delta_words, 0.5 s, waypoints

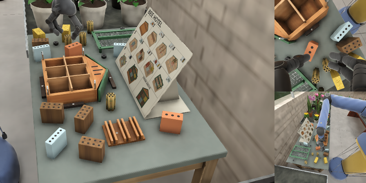R -286 645 1270, -2 100 0, -93 -2 38, 53, tips 0 -42 169, 15 34 161, -15 34 161. Base. Camera 754, 4 60 80, 100 -7 0

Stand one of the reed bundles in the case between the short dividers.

R left 1 down 15 away 65 tipnear 1 ccw 9 tipright 1 close 9t500508491i500497498m500497498
